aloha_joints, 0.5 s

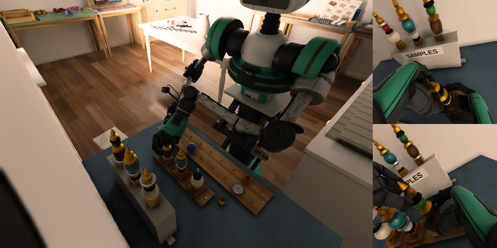R joints 3 40 -30 106 17 -10 94, 493 -89 66, 32 88 -34, 94 -35 -1, 33, tips 16 20 124, 24 68 125, 6 69 125, -10 42 56, -22 42 51. L joints 61 11 -74 98 17 -96 103, 495 -81 135, 14 -23 -96, -90 -43 -3, 12, tips 17 -26 106, 18 -63 107, 6 -44 74, -10 -40 66, -21 -40 59. Torso joints 294. Base. Camera 797 381 702, -50 -56 -66, -75 66 1
[1.072, 0.184, -1.292, 1.707, 0.297, -1.678, 1.796, 0.13, 0.017, -0.026, 0.106, 0.018, -0.063, 0.107, 0.006, -0.044, 0.074, -0.010, -0.040, 0.066, -0.021, -0.040, 0.059, 0.057, 0.692, -0.532, 1.857, 0.303, -0.178, 1.645, 0.35, 0.016, 0.020, 0.124, 0.024, 0.068, 0.125, 0.006, 0.069, 0.125, -0.010, 0.042, 0.056, -0.022, 0.042, 0.051, 0.294, 0.000, 0.000, 0.000]

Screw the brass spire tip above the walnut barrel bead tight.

[1.142, 0.445, -1.279, 1.705, 0.878, -1.005, 0.812, 0.00, 0.019, -0.044, 0.099, 0.021, -0.047, 0.099, 0.006, -0.044, 0.068, -0.010, -0.040, 0.060, -0.020, -0.041, 0.055, 0.058, 0.692, -0.534, 1.850, 0.304, -0.172, 1.645, 0.20, 0.017, 0.050, 0.115, 0.022, 0.054, 0.121, 0.006, 0.055, 0.120, -0.011, 0.042, 0.056, -0.021, 0.041, 0.051, 0.295, 0.000, 0.000, 0.000]
